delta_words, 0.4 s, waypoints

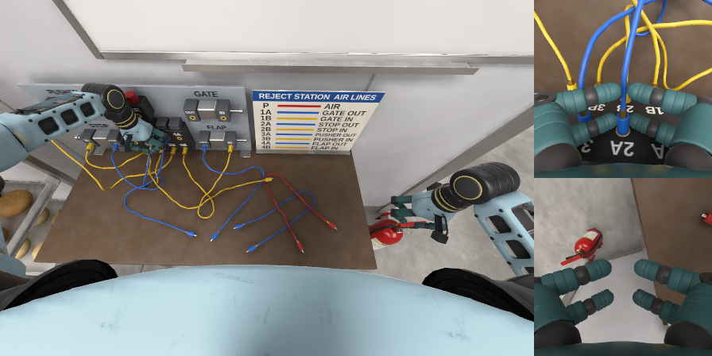R 391 544 162, 0 100 0, -95 0 31, 20, tips 19 -18 109, 19 18 109, -19 18 109, -19 -18 109. L -388 564 414, 7 100 2, -100 7 2, 4, tips 19 11 107, 19 -9 107, -19 -13 107, -19 13 107. Base. Head 1 62. Camera 675, 0 88 47, 100 0 0

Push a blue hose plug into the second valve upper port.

R down 1 away 1 open 1t500499499i500500500m500500500r500500500 L down 1 tipaway 0 open 15t500507502i500492502m500495501r500506502 B500500500
